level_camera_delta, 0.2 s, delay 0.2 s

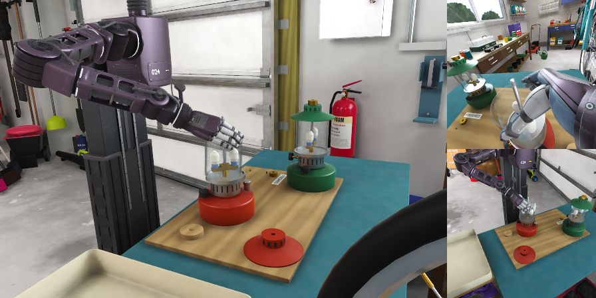R -7 224 896, 47 64 61, 80 -1 -60, 81, tips 13 -20 99, 18 89 104, 3 86 106, -11 86 103, -24 82 89. Base. Camera 1281, -1 28 96, 100 4 0

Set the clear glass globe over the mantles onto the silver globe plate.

R504505501503500498499t499508503i500489502m501490501r501497500l500501499 B500500500
